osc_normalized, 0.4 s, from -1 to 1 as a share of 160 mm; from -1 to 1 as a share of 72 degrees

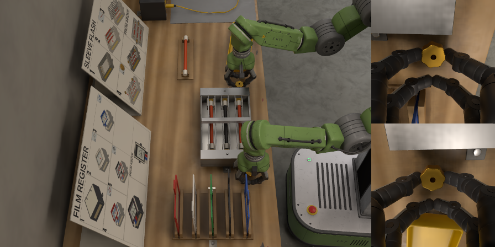R 506 -83 25, 0 0 -100, 100 9 0, 22, tips 19 -19 146, 18 19 147, -18 6 142, -18 -6 142. L 457 302 26, -1 0 -100, -100 -8 1, 22, tips 18 18 147, 18 -19 146, -18 -7 142, -18 5 142. Base. Camera 540 963 1349, 9 -54 -84, -99 -9 -4

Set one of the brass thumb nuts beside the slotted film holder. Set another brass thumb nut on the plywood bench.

[-0.004, -0.003, -0.041, 0.001, -0.002, -0.003, 0.64, 0.000, -0.090, 0.032, 0.000, 0.134, 0.051, 0.000, 0.046, 0.019, 0.000, -0.046, 0.019, -0.008, 0.001, -0.036, 0.000, 0.000, 0.000, 0.64, 0.000, 0.098, 0.034, -0.013, -0.132, 0.050, 0.000, -0.048, 0.019, 0.000, 0.046, 0.019, 0.000, 0.000, 0.000]
